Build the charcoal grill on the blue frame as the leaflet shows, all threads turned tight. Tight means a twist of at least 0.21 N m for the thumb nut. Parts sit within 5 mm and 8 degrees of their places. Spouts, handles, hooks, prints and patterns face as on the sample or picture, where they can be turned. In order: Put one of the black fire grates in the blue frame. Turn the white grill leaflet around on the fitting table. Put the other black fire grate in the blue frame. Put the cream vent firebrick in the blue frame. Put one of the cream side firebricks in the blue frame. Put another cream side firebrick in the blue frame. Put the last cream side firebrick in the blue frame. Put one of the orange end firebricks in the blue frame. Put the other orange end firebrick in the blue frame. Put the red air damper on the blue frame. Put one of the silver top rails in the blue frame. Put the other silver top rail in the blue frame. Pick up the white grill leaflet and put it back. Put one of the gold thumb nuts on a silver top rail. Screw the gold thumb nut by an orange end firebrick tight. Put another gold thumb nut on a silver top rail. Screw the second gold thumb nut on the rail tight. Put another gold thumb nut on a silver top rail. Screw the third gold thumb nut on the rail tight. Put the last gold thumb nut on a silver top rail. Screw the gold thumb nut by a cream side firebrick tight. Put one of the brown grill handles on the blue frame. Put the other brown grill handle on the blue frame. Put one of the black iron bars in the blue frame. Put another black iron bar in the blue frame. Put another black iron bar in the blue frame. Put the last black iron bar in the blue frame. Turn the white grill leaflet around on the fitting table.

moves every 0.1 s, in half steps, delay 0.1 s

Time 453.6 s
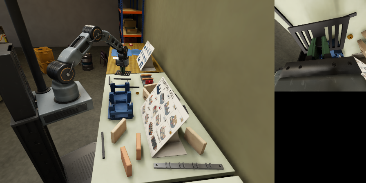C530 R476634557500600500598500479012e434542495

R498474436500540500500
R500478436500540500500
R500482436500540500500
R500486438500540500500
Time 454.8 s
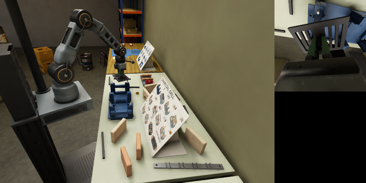C530 R476627518500600500548500412012e428521472

R497518443500536500500
R499524448500532500500
R500530462500524500500
R498530476500516500500
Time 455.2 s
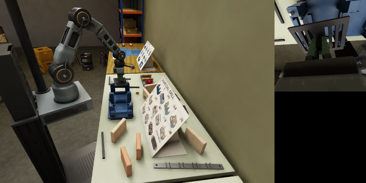C530 R475631504500600500520500402012e429519467

R499526486498508500500
R499520494498504500500
R498510498
hold
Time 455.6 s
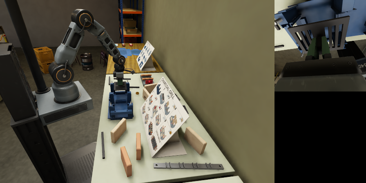C530 R475638500500600499512499401012e432521468

hold
R500502500
R498510502502498500500
R498514502
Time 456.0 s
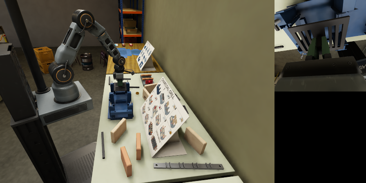C530 R475639500500600499512499401012e432521469

R498516500
R500524500
R500534500
R500546500
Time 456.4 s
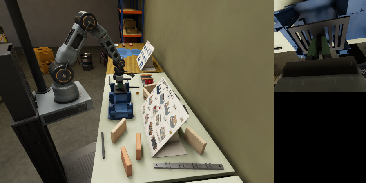C530 R475644500500600500513500401012e435524471

R500554500
R500548500
R500534500
R500520500
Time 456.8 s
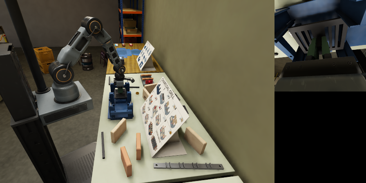C530 R475656501500600500513500401012e441530475

R500512500
hold
hold
hold
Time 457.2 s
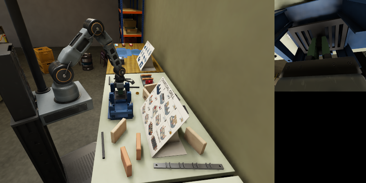C530 R475658501500600500513500401012e443532477

R498500498500500500512
hold
hold
hold
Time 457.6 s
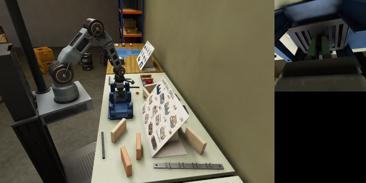C530 R474658500500600500513500401012e443532477

hold
hold
hold
hold
R500486500
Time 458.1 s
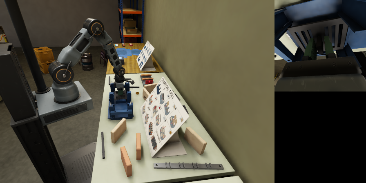C530 R474658500500600500513500401024e443532477

R500468500500500500514
R500446500
R502430500500504500500
R505426492500514500500
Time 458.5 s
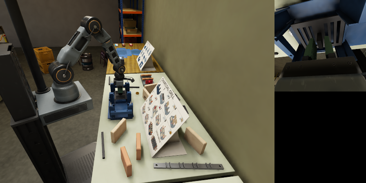C530 R474652500500600500513500401024e439528474

R508430483500526500500
R510448479500530500500
R512466481500528500500
R509480485500522500500
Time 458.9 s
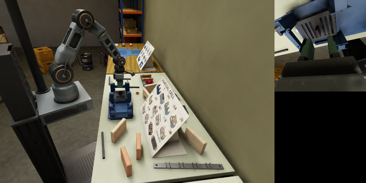C530 R476638498501600500497500400038e432521467

R505486490500514500500
R503494494
R502498498498502500500
R500500500
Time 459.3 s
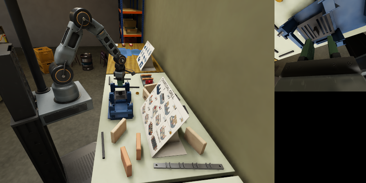C530 R477634495501600500486500401038e431519464

hold
B499500499
B491500489
B478501472
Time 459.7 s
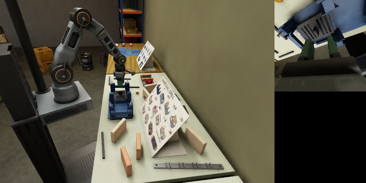C530 R477634495501600499485499401038e431519465

R498498496 B466501460
R498498496502500500500 B461501461
B465500466
B476500477
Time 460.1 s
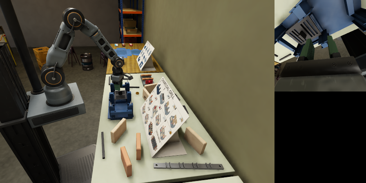C530 R473634477501600500473500404038e423519452

B493499492
B511499490
B527499470
B539497445
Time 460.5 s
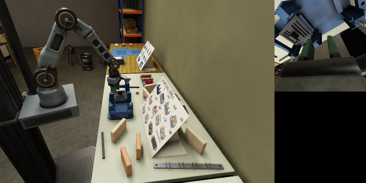C530 R471634471501600500469500405038e420519448

B549495428
R504500497 B554495426
B555495430
B550495436
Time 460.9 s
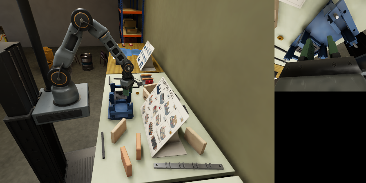C530 R496634459501600500453500411038e442519446

B542496447
R498500501 B530497465
B516498485
R495498504
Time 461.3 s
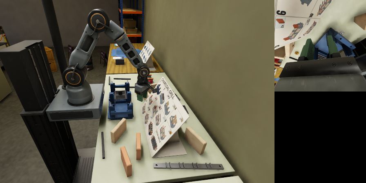C530 R517635445500600500440500420038e461519440

hold
hold
hold
hold
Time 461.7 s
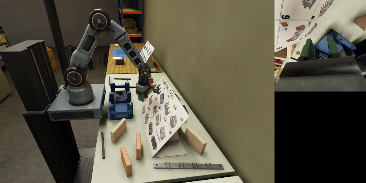C530 R517634445500600500440500420038e462519441

hold
B500500500 E504500
E524500
E553500
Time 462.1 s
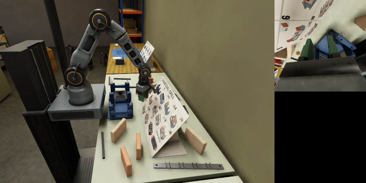C530 R517634445500600500440500420038e462519441

E580500
E591500
E579500
hold
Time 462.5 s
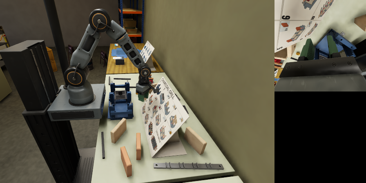C530 R517634445500600500440500420038e462519441

hold
hold
hold
hold
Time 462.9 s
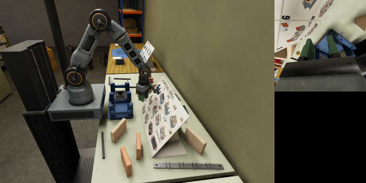C530 R517634445500600500440500420038e462519441

hold
hold
R500486500
R504468498500502500500
R512446492500508500500
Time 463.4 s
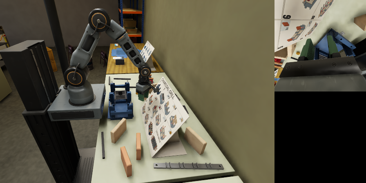C530 R518632445500600500439500420038e461519441

R521432487500514500500
R537424477500522500500
R551426470500530500500
R559440464500536502500
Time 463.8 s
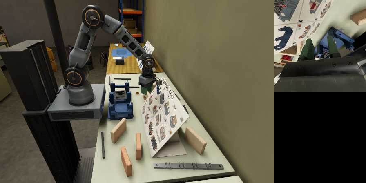C530 R524618441501600500430500429038e456516439

R560452462500538502500
R559462464500536500500
R559468464500536500500
R559472464500538500500
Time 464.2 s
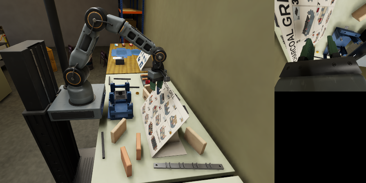C530 R536608434500600500413500450038e459518436

R559476464500536500500
R557480466500534500500
R551484468500532500500
R541492474498526500500
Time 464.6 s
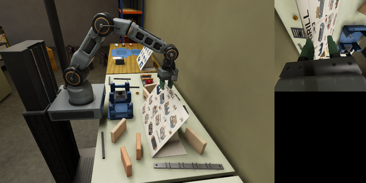C530 R548603426499600500403499475038e468523434

R531500481498518500500
R520508489500512498500
R514510493500508498500
R506508496500504500500
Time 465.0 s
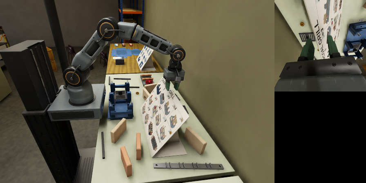C530 R554603422500600500401500488038e473527432

hold
hold
hold
R498500500
R498500500500500498500
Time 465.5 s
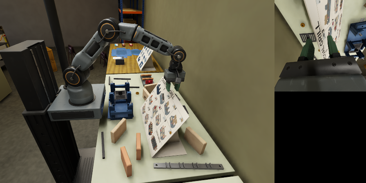C530 R555604422499600499401499489038e474528431

R498498500
hold
hold
hold
R500512500
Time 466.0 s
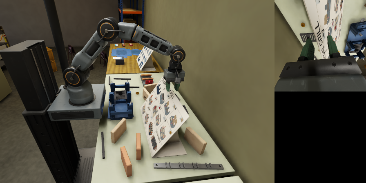C530 R555604422500600500401500489038e473527432

R500524500500498502500
R502536500
R502544500
R500544500
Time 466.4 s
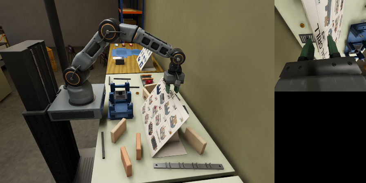C530 R555608422499600499401499488038e475529431

R500536500
R500528500
R500520500
R500512500
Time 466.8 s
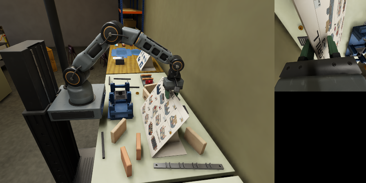C530 R555616422499600500401499488038e477531431

hold
hold
R500498500500500500462
hold
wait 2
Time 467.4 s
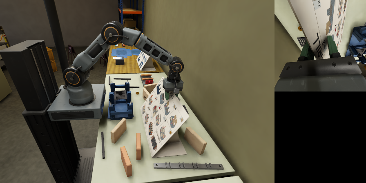C530 R555618422499600500401499488038e478532431

hold
hold
hold
hold
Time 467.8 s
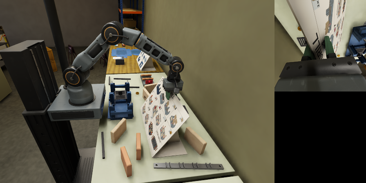C530 R554617422498600499401498488025e478532431

hold
hold
R492500500500500490500
R478494497501500486500
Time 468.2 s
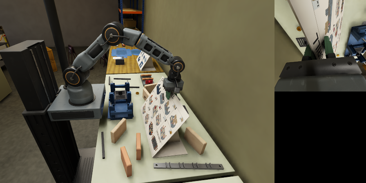C530 R554617422496600499401496488023e479532431

R460486496
R448482494
R442484494
R440486494
